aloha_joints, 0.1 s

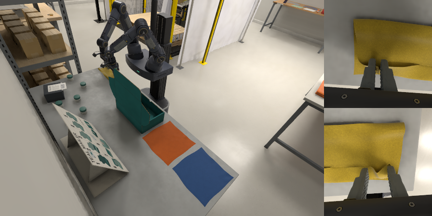R joints -45 41 -33 106 4 48 14, 415 -86 25, -7 0 -100, 0 -100 0, 31. L joints -20 41 0 99 -19 57 34, 429 72 24, -14 0 -99, 0 -100 0, 8. Torso joints 426. Base. Camera 1037 1215 885, -53 -49 -69, -74 67 10
[-0.351, 0.710, -0.002, 1.722, -0.325, 0.994, 0.590, 0.07, -0.780, 0.714, -0.584, 1.846, 0.076, 0.843, 0.241, 0.28, 0.426, 0.000, 0.000, 0.000]

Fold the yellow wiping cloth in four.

[-0.351, 0.710, -0.002, 1.721, -0.325, 0.994, 0.591, 0.06, -0.788, 0.723, -0.586, 1.868, 0.073, 0.802, 0.250, 0.28, 0.426, 0.000, 0.000, 0.000]
